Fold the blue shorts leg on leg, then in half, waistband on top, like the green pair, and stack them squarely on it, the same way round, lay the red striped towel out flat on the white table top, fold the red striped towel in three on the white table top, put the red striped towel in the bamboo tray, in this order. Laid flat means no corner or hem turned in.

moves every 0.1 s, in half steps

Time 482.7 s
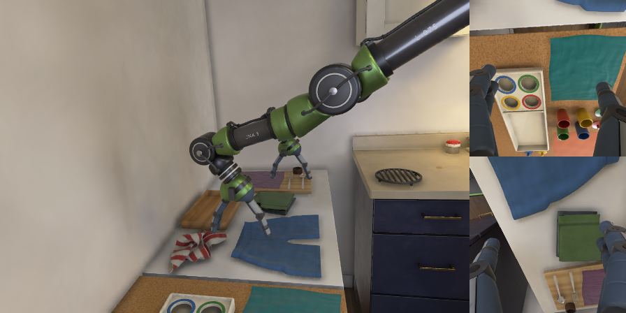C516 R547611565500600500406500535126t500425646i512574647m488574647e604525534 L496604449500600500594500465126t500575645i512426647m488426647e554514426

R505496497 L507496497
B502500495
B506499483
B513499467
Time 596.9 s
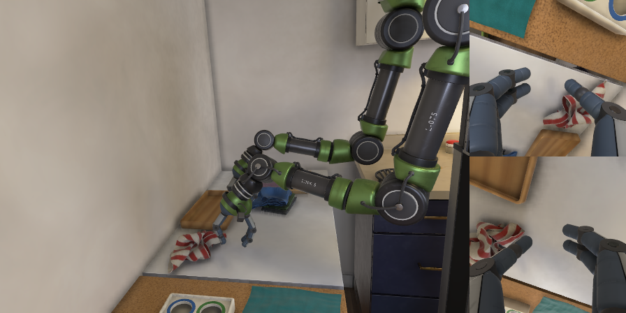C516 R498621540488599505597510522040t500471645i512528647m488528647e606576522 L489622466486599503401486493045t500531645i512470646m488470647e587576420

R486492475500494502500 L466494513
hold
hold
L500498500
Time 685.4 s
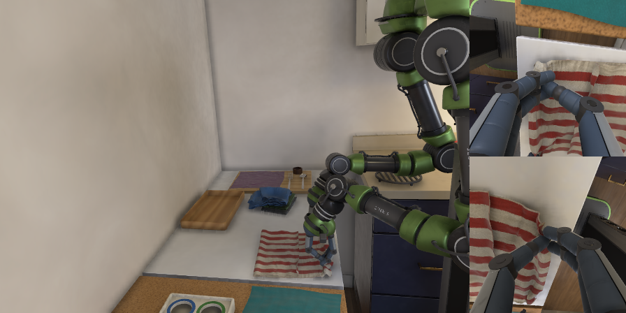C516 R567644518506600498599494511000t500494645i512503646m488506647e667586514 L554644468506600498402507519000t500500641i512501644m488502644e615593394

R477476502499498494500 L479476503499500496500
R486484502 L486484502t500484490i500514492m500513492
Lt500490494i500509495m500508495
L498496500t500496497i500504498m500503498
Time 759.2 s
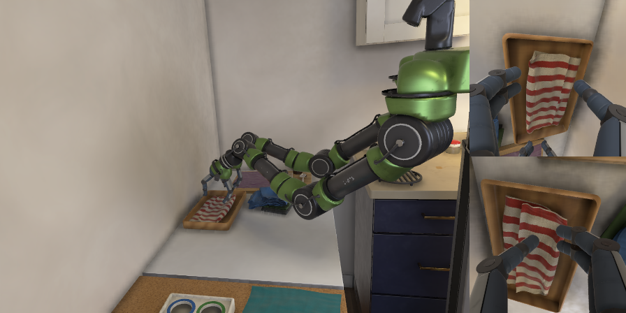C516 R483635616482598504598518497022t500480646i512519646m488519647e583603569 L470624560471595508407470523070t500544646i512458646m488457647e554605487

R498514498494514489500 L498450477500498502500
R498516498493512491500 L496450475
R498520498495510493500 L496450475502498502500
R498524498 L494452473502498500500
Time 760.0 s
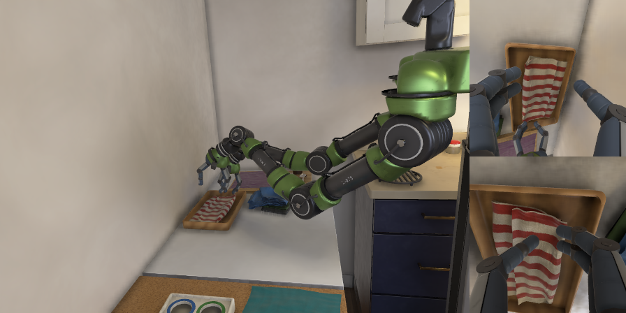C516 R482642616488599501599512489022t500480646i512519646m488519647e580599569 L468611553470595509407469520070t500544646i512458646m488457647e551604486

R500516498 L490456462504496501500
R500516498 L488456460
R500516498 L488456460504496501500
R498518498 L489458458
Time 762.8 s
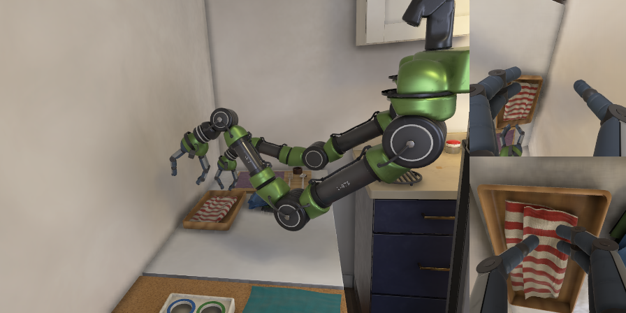C516 R478637617488599502599512489022t500480646i512519647m488519646e577594570 L453585512465593513407464506070t500544646i512458646m488457647e537603471

L501498496
hold
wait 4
L502498500
L504498501
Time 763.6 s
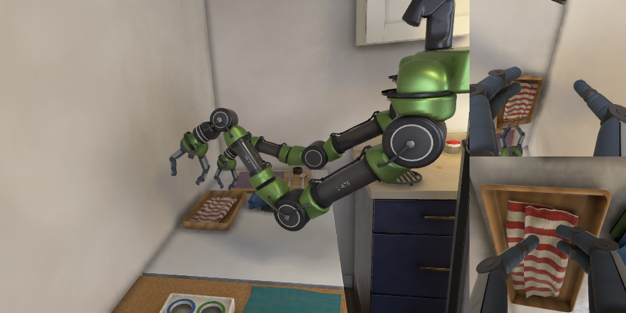C516 R478637617488599502599512489022t500480646i512519647m488519646e577593571 L453585511465593513407464506070t500544646i512458646m488457647e537603471

hold
hold
L502498498
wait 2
R500490490t500498500i500502500m500502500
R496482477500498502500
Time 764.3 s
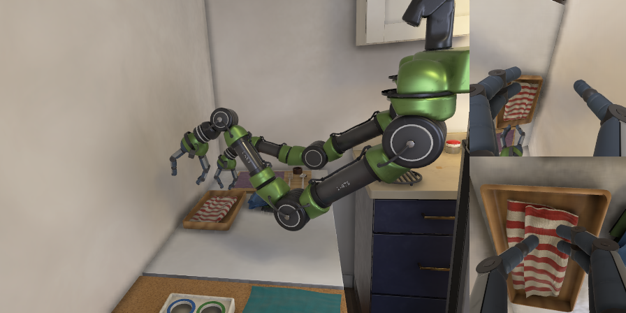C516 R478636617488599502599512489024t500479646i512520647m488520647e577594570 L453584512465593513407464506070t500544646i512458646m488457647e537603471

R490470460
R485460445501496504500
R481452432501496504500
R476448423501494504500
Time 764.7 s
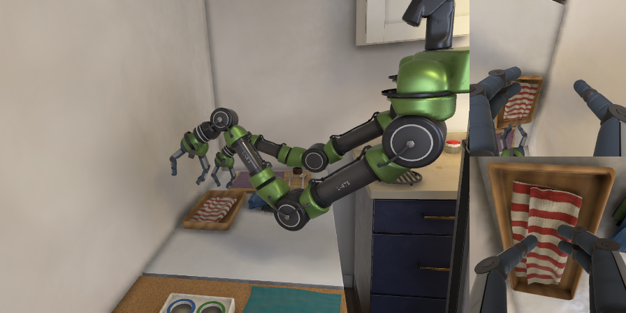C516 R475631609486599502599514491026t500478646i512521647m488521647e576595567 L453584512465593513407464506070t500544646i512458646m488457647e537603471

R473450417499494504500
R472454412500494502500
R470458412500494502500
R468462412
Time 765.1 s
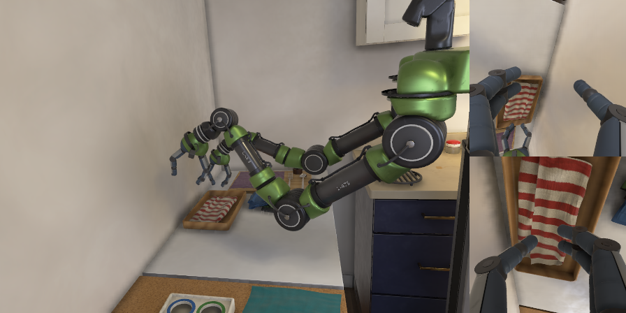C516 R470624596485599501599515494026t500478646i512521647m488521647e573596562 L453584512465593513407464506070t500544646i512458646m488457647e537603471

R464464411500496502500
R460468412
R456470412500496502500
R454472411
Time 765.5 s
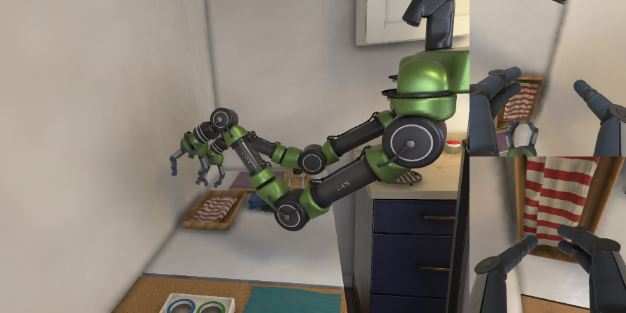C516 R465619584484599501599516495026t500478646i512521647m488521647e569593556 L453584512465593513407464506070t500544646i512458646m488457647e537603471

R453476415500496502500
R456480422
R462486435
R472490451500498502500
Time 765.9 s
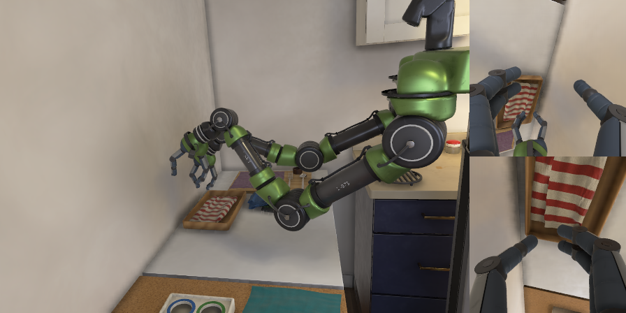C516 R457616571483599501599517497026t500478646i512521647m488521647e565588550 L453584511465593513407464506070t500544646i512458646m488457647e537603471

R483494469
hold
hold
hold
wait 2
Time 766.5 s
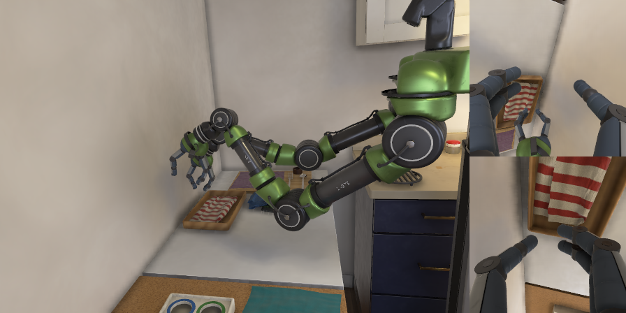C516 R455616568483599500599517498026t500478646i512521647m488521647e564586548 L453584511465593513407464506070t500544646i512458646m488457647e537603471

hold
R504498501
R506498503
L502498500500498500500
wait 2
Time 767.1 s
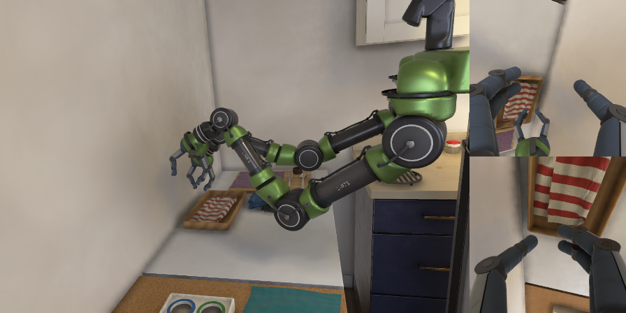C516 R455616568483599500599517498026t500478646i512521647m488521647e564586549 L453584512465593513407464505070t500544646i512458646m488457647e537603471

hold
R502500498 L502500498
R502506498e498504500 L502508498e498508500
R502522498e498518500 L502522498e498522500
R502540498e498536500 L502540498e498540500
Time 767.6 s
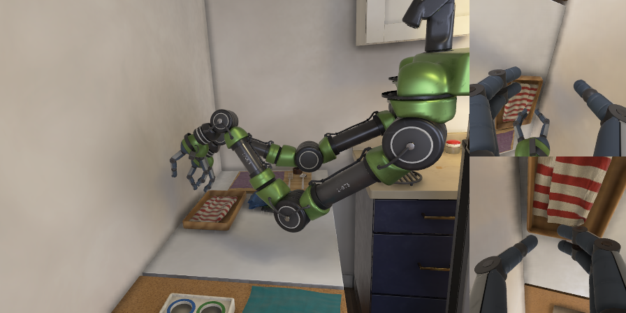C516 R455618568483599500598517498026t500478646i512521647m488521647e564588548 L453586511465593513407464505070t500544646i512458646m488457647e537605471

R502558498e500550500 L502558500e500556498
R502568500e500558500 L502568500e503564496
R504568501e500560500 L502568500e503566496
R504564501e500558500 L502564498e500562498
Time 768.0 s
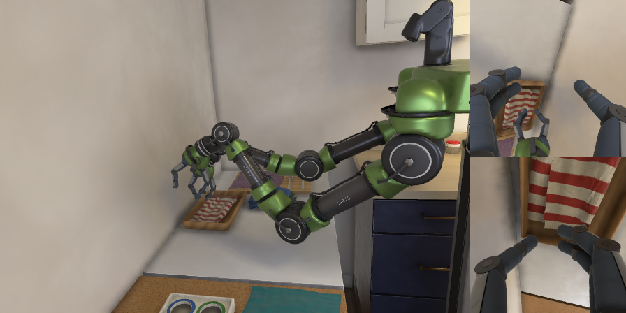C516 R455628568483599500599517498026t500478646i512521647m488521647e564596548 L453597512465593513407464505070t500544646i512458646m488457647e538614471

R504560499e498556500 L504560499e500560498
R502556498e498554500 L504558499e498558500
R502556498e498554500 L502556498e498558500
R502548500e496552501 L502548500e496554501
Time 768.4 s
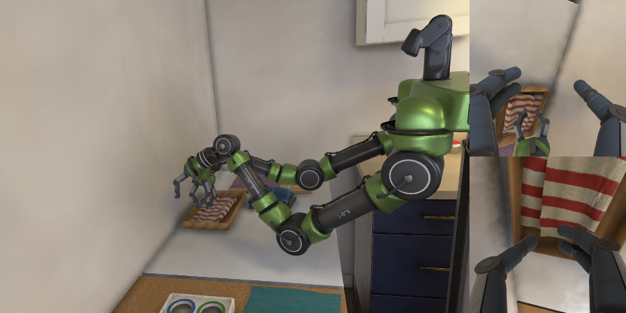C516 R455638568483599500598517498026t500478646i512521647m488521647e564606548 L453606511465593513407464505070t500544646i512458646m488457647e538623471

R502534500e496540501 L502534500e493540503
hold
hold
hold
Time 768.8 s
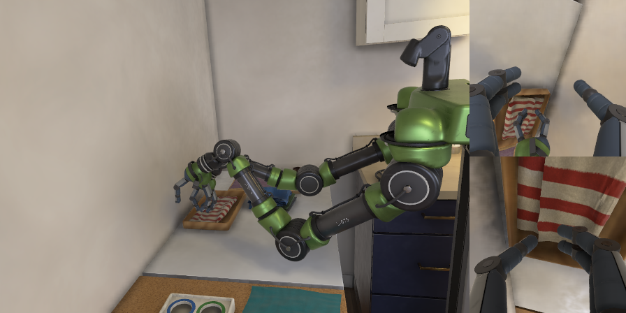C516 R455641568483599500598517498026t500478646i512521647m488521647e564611549 L453609512465593513407464505070t500544646i512458646m488457647e537628471

hold
hold
hold
R498502500
R494506499501500496500
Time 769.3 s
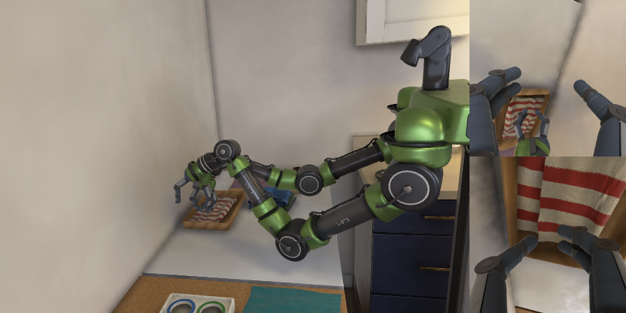C516 R455641568483599500599517498026t500478646i512521647m488521647e564611549 L453609512465593513407464505070t500544646i512458646m488457647e537628471

R488512500501500494500
R486516500499500492500
R486520502500500490500
R488522500500500490500
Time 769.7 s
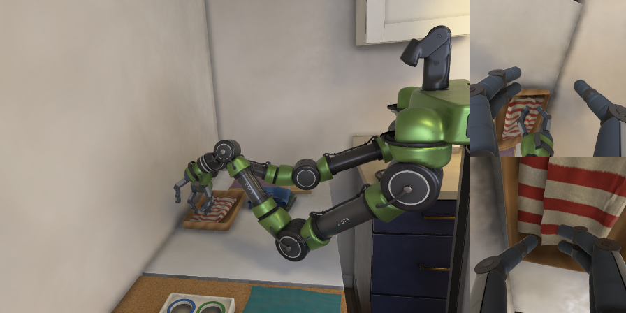C516 R453644568487599500599513498026t500478646i512521647m488521647e561605549 L453610512465593513407464505070t500544646i512458646m488457647e537628471

R492524501501500492500
R498526500501500494500
R502526498
R504526499
